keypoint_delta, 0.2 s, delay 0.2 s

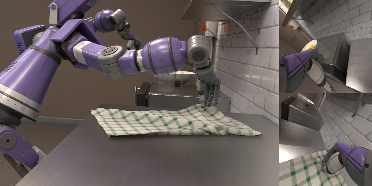R 241 194 1106, 2 100 3, 63 -4 77, 0, tips 19 42 122, 22 56 124, 8 51 126, -12 48 122. L -28 71 1691, 0 100 0, -75 0 -66, 96, tips 15 12 123, 21 -106 124, 4 -106 125, -13 -107 122. Camera 1144, 1 15 99, 100 -6 0

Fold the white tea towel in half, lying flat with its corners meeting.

R501493502501500499501500499t500526486i498486494m497487493r500501500 L500500500
